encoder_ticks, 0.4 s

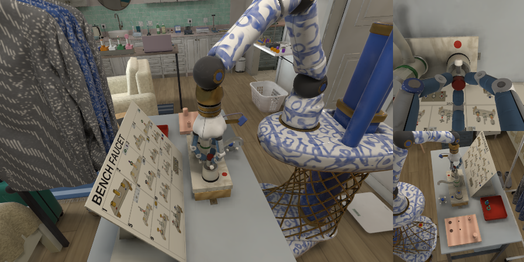R joints -32 27 5 96 -3 57 -28, 441 282 146, -1 0 -100, 39 92 0, 22, tips 0 -19 146, 17 10 146, -16 9 146. Torso joints 519. Base. Camera 446 729 536, 6 -83 -56, -100 -4 -4
1679,2354,2108,3143,2019,2701,1726,22,0,-19,146,17,10,146,-16,9,146,519,0,0,2048

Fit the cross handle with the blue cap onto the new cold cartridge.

1689,2328,2115,3147,2018,2717,1694,31,0,-24,146,21,12,146,-20,11,146,519,0,0,2048
